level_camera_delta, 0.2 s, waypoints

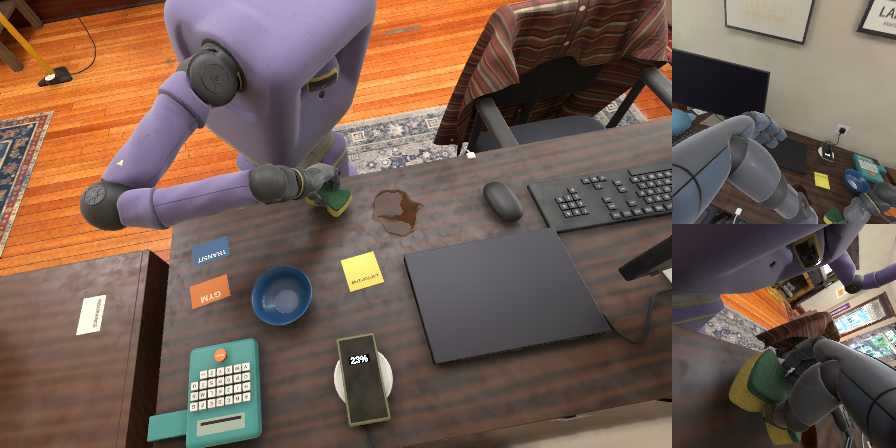R -76 657 461, 31 95 -3, 52 -14 84, 33, tips 17 14 106, 26 63 107, 7 63 107. L 167 260 644, -60 64 -49, -67 -6 74, 83, tips 17 11 104, 26 -92 107, 7 -92 107. Camera 713, -8 87 50, 100 9 0

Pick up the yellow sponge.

R539498485500515500486t500507499i500495499m500496499 L500500500500500500500
